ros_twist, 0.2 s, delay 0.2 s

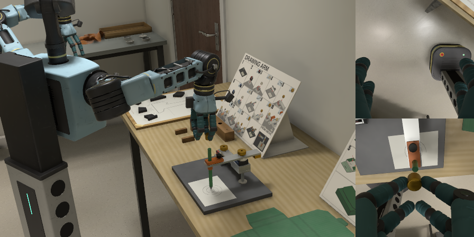R 167 -500 215, -7 5 -100, -58 -81 0, 14, tips 18 -15 131, 19 15 131, -19 8 128, -19 -8 128. L 406 427 290, 0 0 -100, 0 -100 0, 112, tips 19 66 131, 19 -66 131, -19 -66 131, -19 66 131. Base. Camera -816 -1293 830, 68 61 -40, 64 -76 -8

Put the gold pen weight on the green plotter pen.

right_twist: {linear: {x: 0.001, y: -0.007, z: -0.060}, angular: {x: 0.00, y: 0.00, z: 0.00}}
right_gripper: {position: 0.000}
right_thumb: {thumb_x: 0.000, thumb_y: 0.000, thumb_z: 0.000}
right_index: {index_x: 0.000, index_y: 0.000, index_z: 0.000}
right_middle: {middle_x: 0.000, middle_y: 0.000, middle_z: 0.000}
right_ring: {ring_x: 0.000, ring_y: 0.000, ring_z: 0.000}
left_twist: {linear: {x: 0.000, y: 0.000, z: 0.000}, angular: {x: 0.00, y: 0.00, z: 0.00}}
left_gripper: {position: 0.112}
left_thumb: {thumb_x: 0.000, thumb_y: 0.000, thumb_z: 0.000}
left_index: {index_x: 0.000, index_y: 0.000, index_z: 0.000}
left_middle: {middle_x: 0.000, middle_y: 0.000, middle_z: 0.000}
left_ring: {ring_x: 0.000, ring_y: 0.000, ring_z: 0.000}
cmd_vel: {linear: {x: 0.000, y: 0.000}, angular: {z: 0.00}}
